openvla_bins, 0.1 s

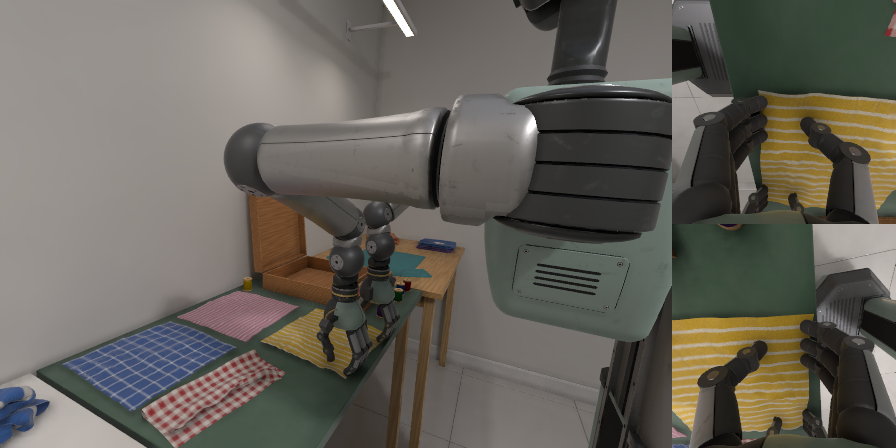R 103 286 883, -5 99 16, 84 13 -52, 38, tips 0 -29 145, 23 27 146, 0 27 146, -23 27 146. L 13 305 736, -4 99 16, -85 -12 52, 38, tips 0 29 145, 23 -27 146, 0 -27 146, -23 -27 146. Base. Camera 437, 5 -99 -16

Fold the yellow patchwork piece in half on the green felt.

128 128 128 128 128 128 44 128 130 128 128 126 128 128 126 128 128 126 128 128 128 128 128 128 128 63 128 126 128 128 130 128 128 130 128 128 130 128 128 128 128
